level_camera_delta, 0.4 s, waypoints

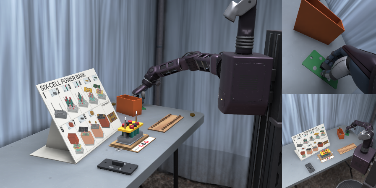R 0 490 1783, 0 100 0, -93 0 -36, 16, tips 13 25 105, 20 53 106, 6 53 106, -8 34 55, -18 32 50. Base. Camera 505, 1 23 97, 100 -3 0

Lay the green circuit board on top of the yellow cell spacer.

R500500500500500500484t501513496i499492498m499493497r500500499l500500499 B500500500
